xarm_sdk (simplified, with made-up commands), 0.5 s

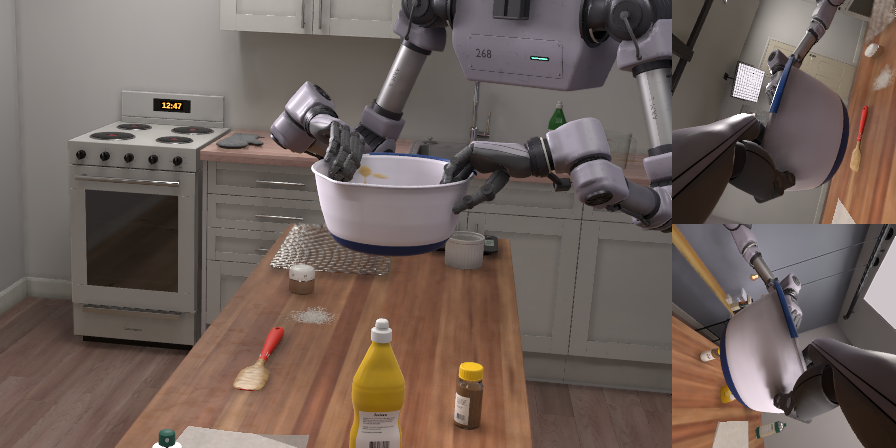R 454 -122 342, 63 32 -71, 0 91 40, 0, tips 15 42 123, 21 54 124, 5 56 125, -12 60 122, -32 64 109. L 455 123 342, 63 -32 -71, 0 92 -40, 0, tips 15 -38 124, 21 -51 124, 5 -52 125, -12 -57 122, -31 -61 109. Base. Camera 1805 962 693, -76 -61 -24, -63 77 4
right.set_servo_cartesian([454.5, -121.7, 342.0, 150.5, 35.0, 162.1])
right.set_gripper_position(0)
right.move_thumb(15.5, 42.3, 123.3)
right.move_index(21.1, 54.2, 124.4)
right.move_middle(5.0, 56.1, 124.7)
right.move_ring(-11.9, 60.3, 121.9)
right.move_little(-31.6, 63.8, 109.3)
left.set_servo_cartesian([454.7, 122.8, 342.1, -150.6, 34.9, -162.2])
left.set_gripper_position(0)
left.move_thumb(15.0, -38.5, 123.7)
left.move_index(20.8, -50.7, 124.0)
left.move_middle(5.0, -52.5, 125.1)
left.move_ring(-11.6, -56.6, 122.0)
left.move_little(-30.9, -60.5, 108.9)
base.move(0.0, 0.0, 0.0)

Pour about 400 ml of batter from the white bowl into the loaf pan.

right.set_servo_cartesian([455.2, -122.2, 346.7, 149.9, 35.0, 161.6])
right.set_gripper_position(1)
right.move_thumb(20.1, 69.5, 109.2)
right.move_index(20.2, 39.1, 117.6)
right.move_middle(5.0, 49.1, 121.4)
right.move_ring(-12.0, 54.8, 120.0)
right.move_little(-32.5, 60.6, 108.5)
left.set_servo_cartesian([455.4, 123.5, 347.1, -150.0, 34.9, -161.6])
left.move_thumb(19.0, -68.8, 108.5)
left.move_index(19.7, -38.6, 118.1)
left.move_middle(5.0, -42.6, 119.8)
left.move_ring(-10.6, -49.5, 119.0)
left.move_little(-31.0, -57.8, 108.3)
base.move(4.5, -2.4, 0.5)
